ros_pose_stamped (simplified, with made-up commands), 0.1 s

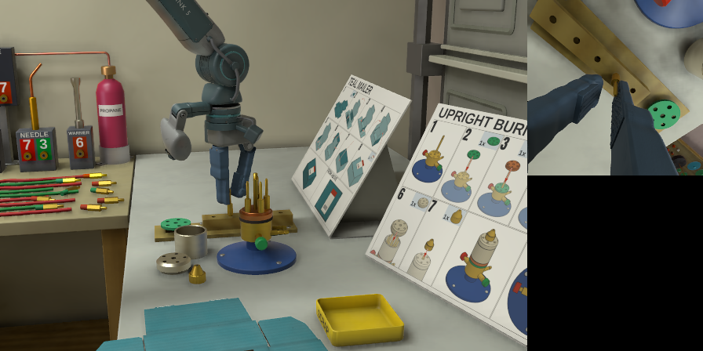R 663 19 66, 1 1 -100, -100 -5 -1, 16. Base. Camera 97 -1012 427, 52 82 -26, 84 -54 -1
pose: {position: {x: 0.6633, y: 0.0185, z: 0.0657}, orientation: {x: -0.726, y: 0.687, z: 0.002, w: 0.006}}
gripper: {position: 0.0160}
base: {forward: 0.0000, left: 0.0000, turn_left: 0.000}

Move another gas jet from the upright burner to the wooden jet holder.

pose: {position: {x: 0.6632, y: 0.0185, z: 0.0658}, orientation: {x: -0.726, y: 0.687, z: 0.001, w: 0.006}}
base: {forward: 0.0001, left: 0.0000, turn_left: 0.000}
